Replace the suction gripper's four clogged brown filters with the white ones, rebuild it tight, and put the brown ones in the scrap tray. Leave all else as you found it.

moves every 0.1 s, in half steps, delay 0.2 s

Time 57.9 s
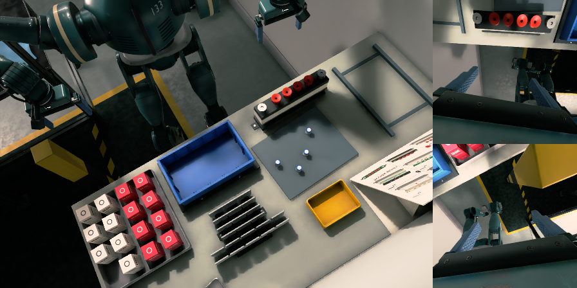C567 R367702351500600499405500467110e305640393 L522698409499600500406499467110e536659481

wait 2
L502502499498502501500
L504504499496504505500
L506508498496508508500e509526506
L509514496493510512500e509532506
L509518492490514514500e513546506
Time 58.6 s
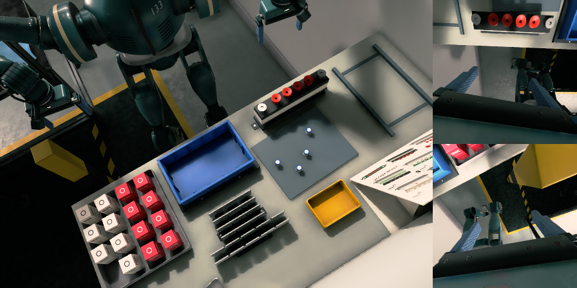C567 R367702351500600499405500467110e305640393 L523699409496600498405496470110e537662482

L507520488489520517500e517556501
L503524483488524518500e519562492
L499528477485530517500e519570485
L492532467483536518500e520574472
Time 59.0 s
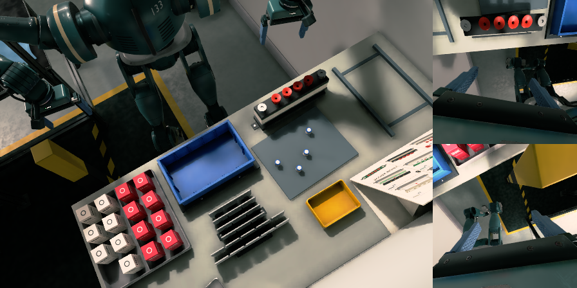C567 R367701351500600499405500467110e305640393 L524703406483598491403482485110e540674482

L484532458482540519500e519576459
L473532448480546518500e520576446
L463526440478552514500e514570431
L452520431478558510500e512556416
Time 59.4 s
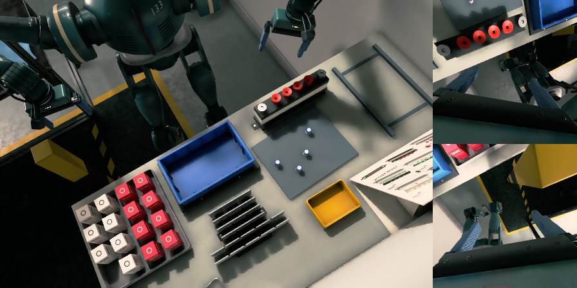C567 R367701351500600499405500467110e305640393 L521710398466593486407469517110e544690474

L442516426478562507500e507544405
L431508424478566503500e501528396
L423500426477568498500e493516387
L417494428477568491500e486502385
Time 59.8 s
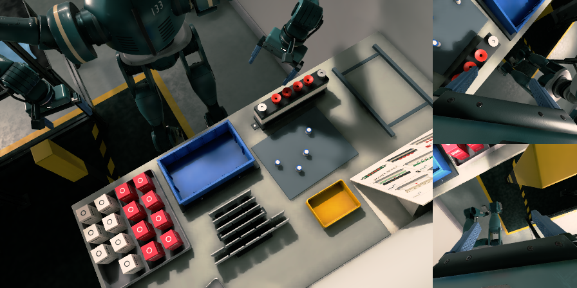C567 R367701351500600499405500467110e305640393 L508713382455589489427471562110e546700453

L416490433480568487500e480480386
L416486441480568484500e475466397
L419484450482564480500e467454399
L426484457485560477500e465448410
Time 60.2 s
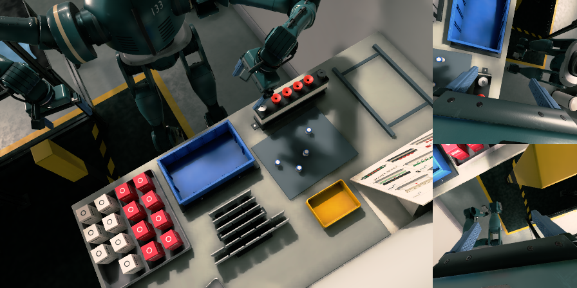C567 R367702351500600499405500467110e305640393 L493711370459591497461485591110e543699434

Re500502500 L434484465485556474500e460446421
L441482469488552474500e458442432
L450486475491546475500e459440445
L459490481492538477500e463448458
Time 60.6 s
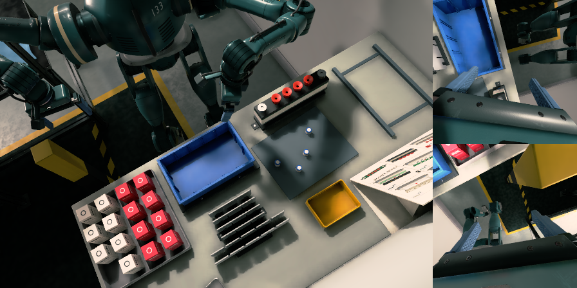C567 R367701351500600499405500467110e305640393 L476707360478598502508499600110e533685411

L467488483493532478500e466456467
L475490488494524480500e472464475
L483494492497518485500e476470482
L489496495498512489500e486482490
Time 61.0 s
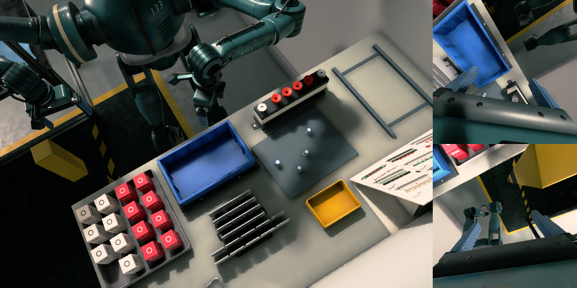C567 R367702351500600499405500467110e305640393 L468705357495600501532501595110e525675403

L495498496e492488496
L499498498499502498500e496494498
hold
hold
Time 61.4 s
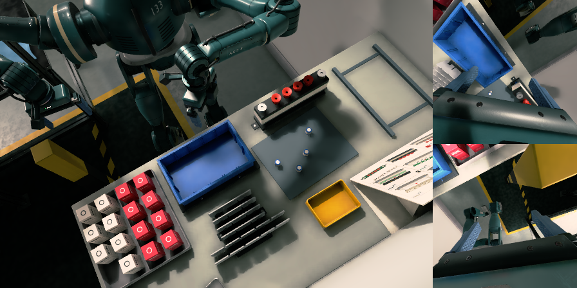C567 R367702351500600499405500467110e305640393 L467705356500600500537500593110e523672402

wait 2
R498498501500502500500
R496498501499504498500
R496496501499506498500
R494496502499508498500
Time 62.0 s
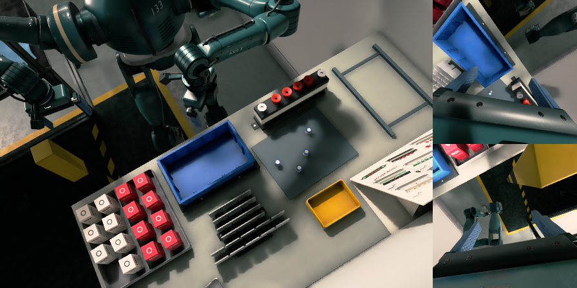C567 R366701351500600499405500469110e304641393 L467705356500600500537500593110e523672402

R491494501498510497500
R489492502498512497500
R488492503497514495500
R489492505497518495500
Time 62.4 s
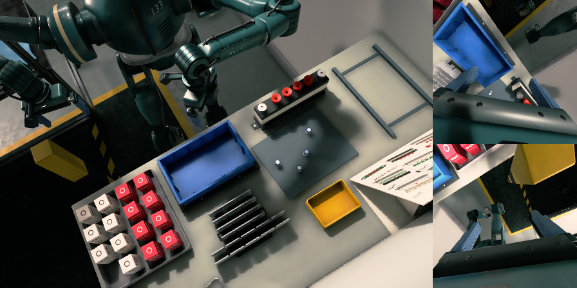C567 R365700351502600498403502474110e303642395 L467705356500600500537500593110e523672402

R487490506497518495500
R487490506497520492500e483514525
R486490507496520491500
R486490507498522489500
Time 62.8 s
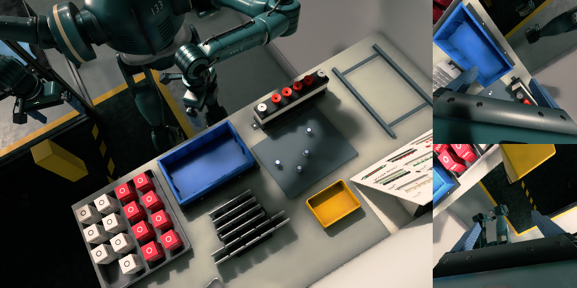C567 R362698353507600494401506489110e298645401 L467705356500600500537500593110e523672402

R487492509499522491500
R488492508498524489500
R489492509500524488500e477534520
R490492511500524486500e478540517
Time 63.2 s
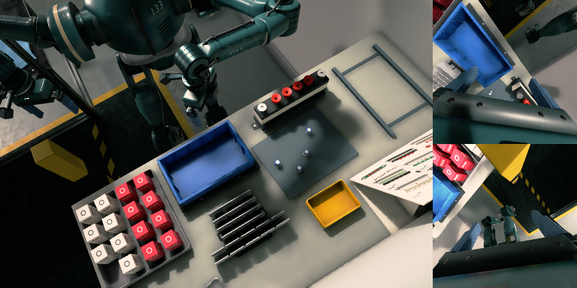C567 R359696354513599491401514506110e294650406 L467705356500600500537500593110e523672402

R493494512500524486500e479540516
R498494511500524486500e480542513
R500494512500522486500e482544509
R500496512502522484500e484546505
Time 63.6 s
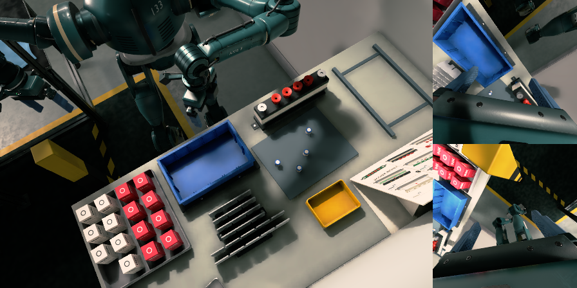C567 R358695357522597487406525523110e289659410 L467705356500600500537500593110e523672402

R503496512503522483500e485546503
R508496512503520483500e487546499
R510496512503518486500e490544492
R513494513503518486500e491546487
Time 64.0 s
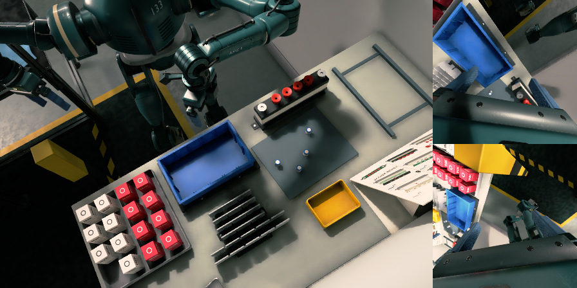C567 R358694359532593485415536538110e286669411 L467705356500600500537500593110e523672402

R515494512505516485500e492548481
R515494512505516485500e497544478
R518494512504514488500e500534478
R520492513503512491500e501528473
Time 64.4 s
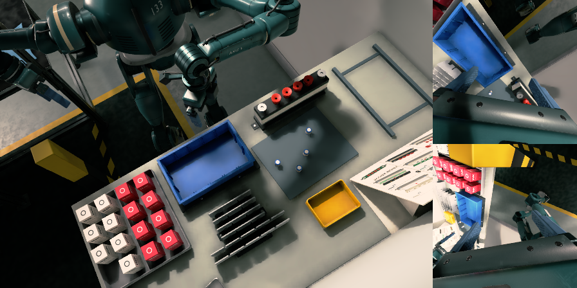C567 R361693362540590482425543549110e284679407 L467705356500600500537500593110e523672402

R520492513503512491500e504528466
R520492513504512492500e504522466
R519492514503512493500e504518466
R519490514502512496500e507510464
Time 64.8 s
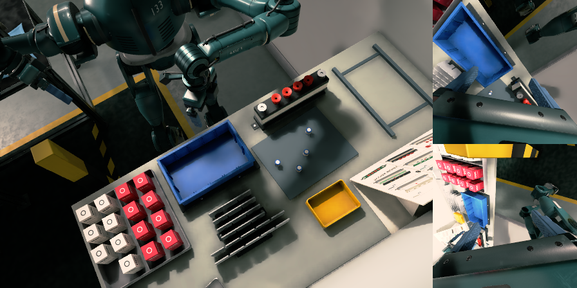C567 R365691364544588481432547556110e285684403 L467705356500600500537500593110e523672402

R518490512502512496500e507504467
R518490512501512497500e508498468
R516490513500512500500e508494468
R513490513498512501500e509488470
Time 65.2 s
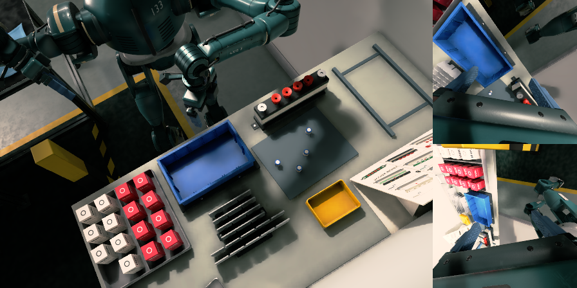C567 R369689367545586477440548564110e286686394 L467705356500600500537500593110e523672402

R512492511498512501500
R517492508499510506500e519474459
R528496496503504515500e532456436
R538504485507494522500e543440431
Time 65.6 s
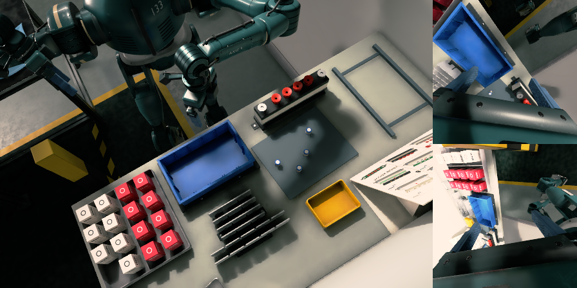C567 R372687370541587473445547568110e289683387 L467705356500600500537500593110e523672402

R545510480508488523500e550442431
R548512485509486521500e556452432
R548516490509486518500e561464433 L498500501
R549518491508486516500e564474437
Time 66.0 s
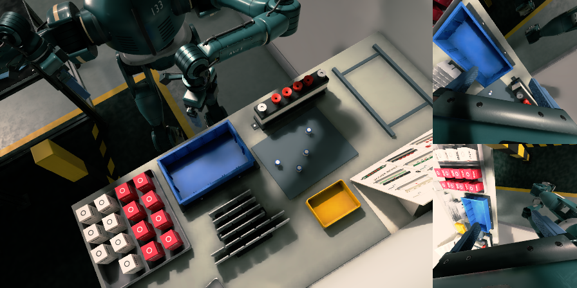C567 R380688367529593479435535567110e297673376 L467705356500600500537500593110e523672402

R549520494508488516500e566480440
R549522499507488514500e567486446
R548524500506488513500e566492452
R545524504506488513500e565494457
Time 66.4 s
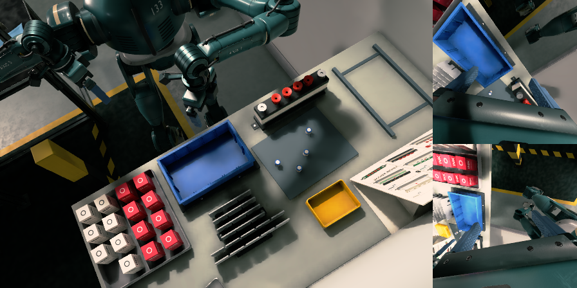C567 R392693365517598489424521562110e314666359 L467705356500600500537500593110e523672402

R542522506505488511500e561498462
R539522508505490511500e559502466
R537522509505490508500e558504472
R535522510505490508500e553506475
